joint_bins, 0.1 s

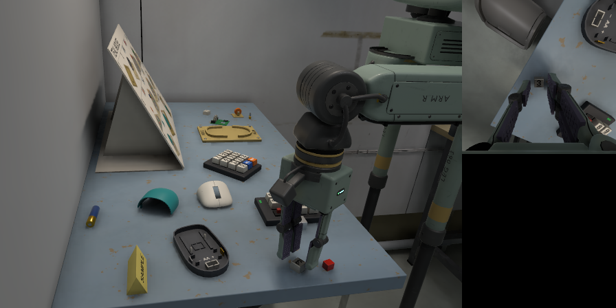R joints -101 106 88 98 74 89 -34, 550 398 35, 0 0 -100, 60 -80 0, 30. Torso joints 574. Base. Camera 743 843 396, -15 -90 -41, -99 13 7

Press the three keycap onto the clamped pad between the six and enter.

128 127 129 129 129 127 129 64 128 128 128 128
